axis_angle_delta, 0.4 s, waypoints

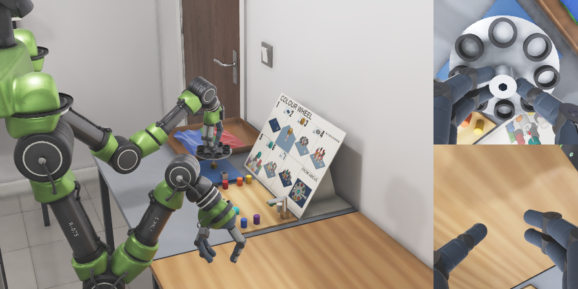R 446 -324 142, 9 0 -100, -77 64 -7, 40, tips 0 -29 145, 12 27 146, -12 28 147. L 693 384 106, 0 0 -100, 77 64 -1, 19, tips 0 17 145, 12 -19 146, -12 -17 147. Base. Camera 15 -1468 972, 32 86 -40, 93 -36 -2

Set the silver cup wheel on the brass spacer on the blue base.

right position: 0.0 0.0 0.0; rotation: 1.00 0.05 0.00 0.1; gripper: 3.9; thumb: 0.0 0.0 0.0; index: 0.0 -0.1 0.0; middle: 0.0 0.0 0.0
left position: 0.0 0.0 -0.7; rotation: -0.73 0.52 -0.45 1.0; gripper: 0.4; thumb: 0.0 -0.9 -0.3; index: 0.0 0.8 -0.3; middle: 0.0 0.7 -0.2
base: 0.0 0.0 0.0
